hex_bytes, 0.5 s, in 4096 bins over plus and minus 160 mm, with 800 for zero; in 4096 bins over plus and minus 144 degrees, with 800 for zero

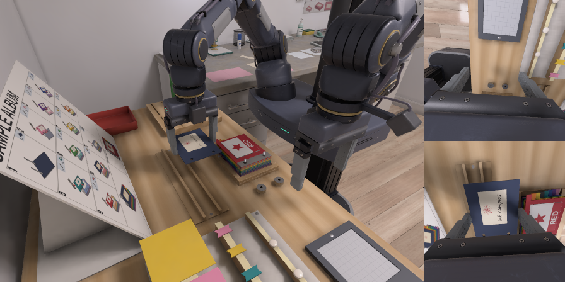R -52 339 497, 1 100 1, 88 -1 47, 93. L 190 301 339, 0 100 0, -88 -1 -47, 100. Base. Camera 413, -1 56 83, 100 2 0

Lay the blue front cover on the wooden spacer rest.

8AE6519DB8008008003332C28CD8638047FC800172800800800
